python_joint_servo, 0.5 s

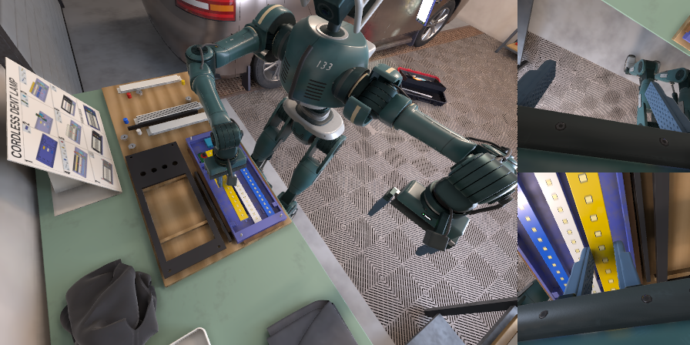R joints 88 2 -91 70 -92 89 -5, 487 55 918, 0 -1 -100, 96 -27 0, 25. L joints 134 85 -107 100 99 -116 16, 352 480 1101, 0 0 -100, 0 -100 0, 110. Torso joints 370. Base. Camera 748 365 1564, -47 -34 -82, -71 69 12
right.servo_j([1.536, 0.027, -1.585, 1.228, -1.600, 1.549, -0.092])
right.gripper.move(0.025)
left.servo_j([2.347, 1.478, -1.871, 1.738, 1.725, -2.022, 0.286])
left.gripper.move(0.110)
torso.move(0.370)
base.move(0.000, 0.000, 0.000)

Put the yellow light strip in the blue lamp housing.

right.servo_j([1.482, -0.004, -1.621, 1.183, -1.637, 1.497, -0.120])
right.gripper.move(0.000)
